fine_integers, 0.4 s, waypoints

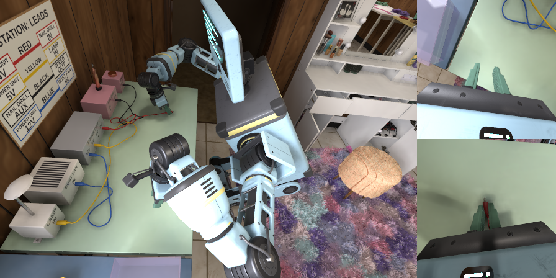R 452 -162 15, -40 -15 -90, -36 93 0, 11. L 421 393 142, 18 6 -98, 31 -95 0, 30. Base. Camera 349 698 729, -10 -69 -72, -99 1 14
45219,-16153,1514,4899,-26589,1129,1060,42130,39299,14150,-30587,-4780,-2856,2960,0,0,0

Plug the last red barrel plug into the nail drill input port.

46244,-15942,6874,-67,-27057,117,16,42156,39274,14176,-30584,-4777,-2853,2960,-18,-5,-2
